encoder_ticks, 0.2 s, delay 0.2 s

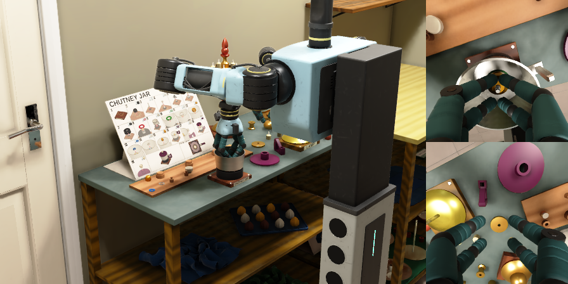R joints 48 58 -53 107 -110 96 153, 453 -279 130, 0 0 -100, 38 92 0, 30, tips 18 -23 131, 19 23 131, -19 23 131, -19 -23 131. L joints 91 16 -112 103 -95 69 -20, 383 2 83, 1 0 -100, -32 -95 0, 1, tips 19 10 129, 19 -7 128, -19 -8 128, -19 9 128. Torso joints 737. Base. Camera -919 1446 887, 64 -67 -36, -73 -69 -1
2598,2710,1447,3267,799,3139,3794,30,18,-23,131,19,23,131,-19,23,131,-19,-23,131,3078,2225,775,3219,966,2829,1819,1,19,10,129,19,-7,128,-19,-8,128,-19,9,128,737,0,0,2048

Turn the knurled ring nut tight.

2598,2710,1447,3267,798,3138,3794,29,18,-23,131,19,23,131,-19,23,131,-19,-22,131,3070,2220,770,3212,960,2824,1821,0,19,4,128,19,-1,126,-19,-1,127,-19,2,127,737,0,0,2048
